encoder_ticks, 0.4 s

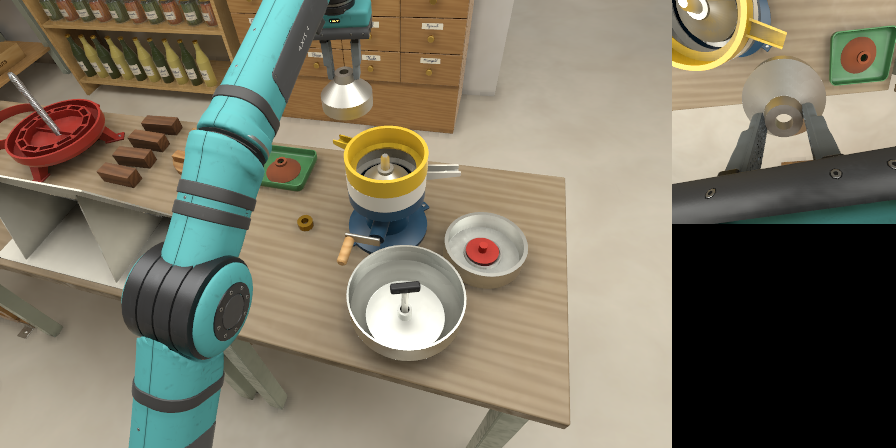R joints 11 39 33 0 108 -11, 965 -180 295, 0 0 -100, 0 100 0, 38. Camera 274 -343 721, 60 20 -78, 18 -98 -12
2176,2491,2424,2048,3274,1921,38

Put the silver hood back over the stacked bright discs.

2243,2370,2606,2049,3215,1697,28
